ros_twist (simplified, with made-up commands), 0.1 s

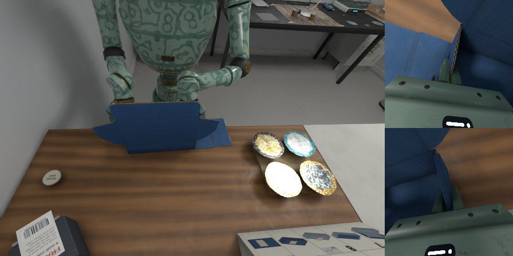R 470 -123 829, 48 8 -88, 9 -100 -4, 16. L 447 115 824, 42 13 -90, 25 -97 -2, 2. Base. Camera 854 72 1395, -61 7 -79, 0 100 8

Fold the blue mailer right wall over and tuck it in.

right_twist: {linear: {x: 0.015, y: 0.013, z: 0.019}, angular: {x: -0.21, y: 0.09, z: 0.01}}
right_gripper: {position: 0.043}
left_twist: {linear: {x: 0.000, y: 0.000, z: 0.000}, angular: {x: 0.00, y: 0.00, z: 0.00}}
left_gripper: {position: 0.000}
cmd_vel: {linear: {x: -0.001, y: 0.002}, angular: {z: 0.01}}
